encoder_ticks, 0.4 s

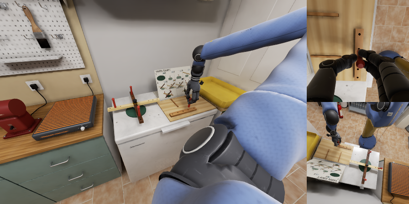R joints 30 126 -48 119 -64 20 -50, 338 -774 122, 0 0 -100, -87 49 0, 1, tips 0 -13 176, 15 10 178, -15 13 178. Torso joints 607. Base. Head -49 35. Camera 110 -75 589, 54 -61 -58, -75 -66 0
2386,3483,1502,3404,1323,2280,1478,1,0,-13,176,15,10,178,-15,13,178,607,0,0,2048,1495,2447

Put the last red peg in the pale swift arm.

2381,3503,1584,3456,1315,2220,1510,0,0,-6,173,15,5,176,-15,7,176,607,0,0,2048,1496,2447
